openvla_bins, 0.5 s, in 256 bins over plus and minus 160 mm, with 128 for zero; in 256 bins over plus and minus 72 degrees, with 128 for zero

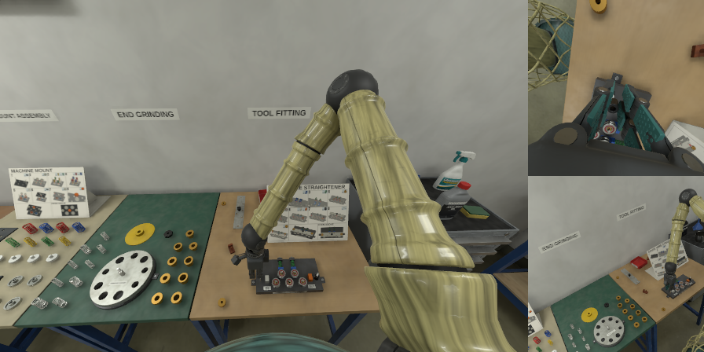R -32 383 707, -1 82 58, -4 -58 81, 16. Base. Head -17 36. Camera 1698, 0 -81 -58

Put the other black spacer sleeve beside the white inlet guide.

129 129 129 128 128 128 20 128 128 128 128 128
